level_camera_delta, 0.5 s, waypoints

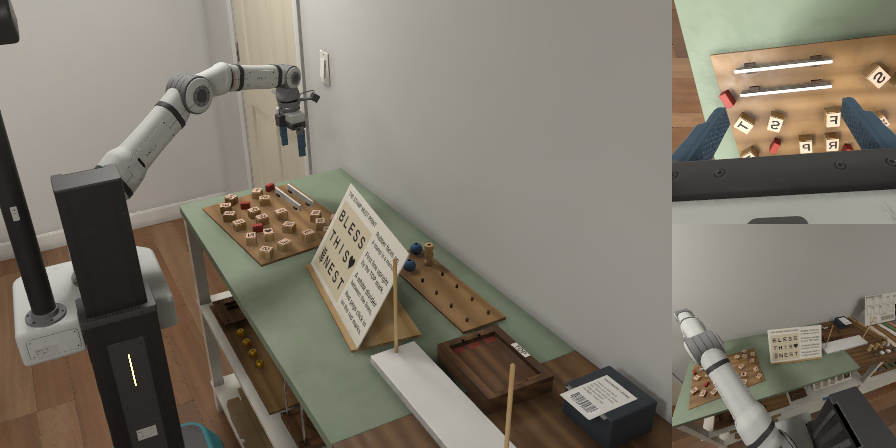R -176 789 2060, 1 100 0, 50 -1 -87, 110. Base. Camera 978, -2 46 89, 100 5 0

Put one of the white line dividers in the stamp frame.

R496528489500455500460
